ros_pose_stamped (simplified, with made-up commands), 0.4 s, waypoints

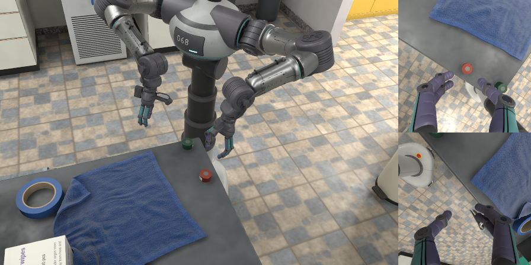R 357 20 97, 23 -1 -97, 92 31 22, 32, tips 0 -24 97, 8 19 97, -8 19 97. L 369 261 133, 27 -9 -96, -14 -99 6, 33, tips 0 24 96, 8 -20 97, -8 -20 97. Camera 912 513 792, -61 -34 -71, -54 84 6
right_pose: {position: {x: 0.3573, y: 0.0195, z: 0.0971}, orientation: {x: 0.582, y: 0.805, z: 0.063, w: 0.097}}
right_gripper: {position: 0.0318}
right_thumb: {thumb_x: 0.0000, thumb_y: -0.0236, thumb_z: 0.0966}
right_index: {index_x: 0.0076, index_y: 0.0195, index_z: 0.0973}
right_middle: {middle_x: -0.0076, middle_y: 0.0195, middle_z: 0.0973}
left_pose: {position: {x: 0.3692, y: 0.2610, z: 0.1331}, orientation: {x: 0.987, y: -0.064, z: 0.140, w: 0.039}}
left_gripper: {position: 0.0328}
left_thumb: {thumb_x: 0.0000, thumb_y: 0.0240, thumb_z: 0.0965}
left_index: {index_x: 0.0076, index_y: -0.0201, index_z: 0.0971}
left_middle: {middle_x: -0.0076, middle_y: -0.0201, middle_z: 0.0971}

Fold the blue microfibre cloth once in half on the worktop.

right_pose: {position: {x: 0.3727, y: 0.0341, z: 0.0918}, orientation: {x: 0.796, y: 0.579, z: 0.133, w: 0.114}}
right_gripper: {position: 0.0264}
right_thumb: {thumb_x: 0.0000, thumb_y: -0.0190, thumb_z: 0.0956}
right_index: {index_x: 0.0076, index_y: 0.0181, index_z: 0.0973}
right_middle: {middle_x: -0.0076, middle_y: 0.0181, middle_z: 0.0973}
left_pose: {position: {x: 0.4192, y: 0.2780, z: 0.1102}, orientation: {x: 0.971, y: -0.094, z: 0.213, w: 0.049}}
left_gripper: {position: 0.0166}
left_thumb: {thumb_x: 0.0000, thumb_y: 0.0162, thumb_z: 0.0945}
left_index: {index_x: 0.0076, index_y: -0.0139, index_z: 0.0956}
left_middle: {middle_x: -0.0076, middle_y: -0.0139, middle_z: 0.0956}
